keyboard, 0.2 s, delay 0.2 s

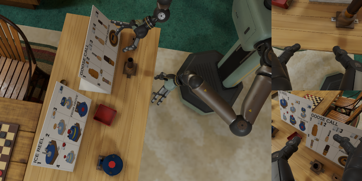R -27 1267 609, -79 50 -35, -42 -1 91, 75, tips 0 -47 145, 23 103 129, 0 45 146, -23 103 129. L 166 1538 470, -67 74 4, 12 5 99, 75, tips 0 47 145, 23 -102 129, 0 -46 147, -23 -102 129. Base. Camera 1650, 3 96 27, 100 -3 0

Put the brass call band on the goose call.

B 5 -61 4.9
